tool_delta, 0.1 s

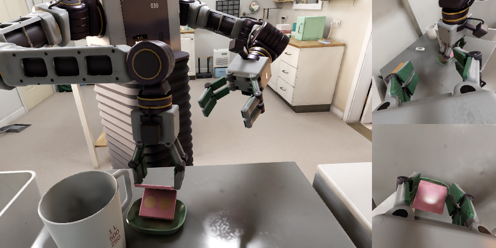R -71 314 396, -3 99 -11, 99 1 -16, 71. L 71 199 451, -55 47 -69, -78 1 63, 90. Camera 393, -2 44 90, 100 5 0

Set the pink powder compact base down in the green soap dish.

R501500509499496500491 L500500500
